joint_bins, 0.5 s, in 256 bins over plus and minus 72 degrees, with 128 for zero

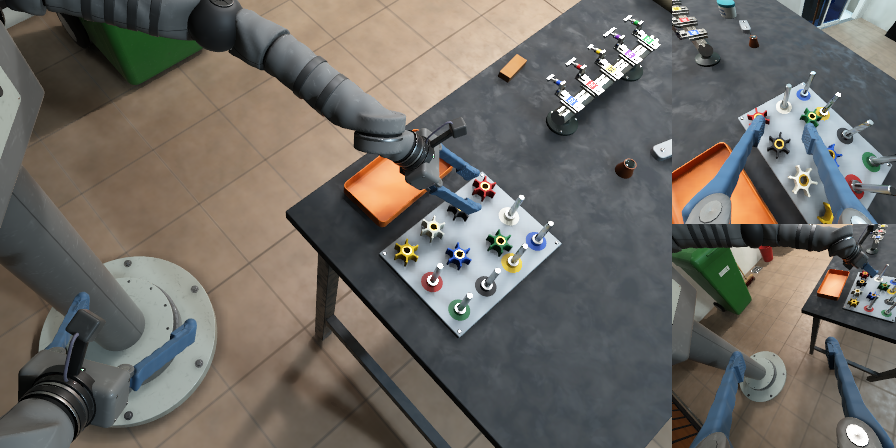R joints 19 63 16 126 -100 117 -67, 362 -275 1138, 11 73 -67, 98 -19 -4, 124. L joints 74 7 -82 44 -156 51 39, 867 79 902, 76 -3 -64, -4 -100 0, 59. Camera 590 -486 1846, 2 45 -89, 100 3 4

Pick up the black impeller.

128 128 128 128 128 128 128 255 129 127 124 126 131 125 130 122
